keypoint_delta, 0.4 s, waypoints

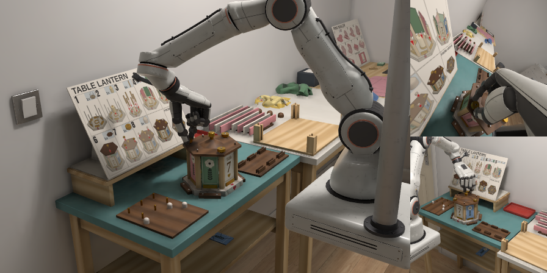R -71 550 1459, 0 100 0, 74 0 67, 3, tips 11 49 177, 31 84 179, 10 63 98, -14 59 88, -31 58 79. Base. Camera 720, -1 35 94, 100 3 0

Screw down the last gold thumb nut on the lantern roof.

R500501500503499502497499496t513503498i492497498m500500500r500500500l501500499 B500500500
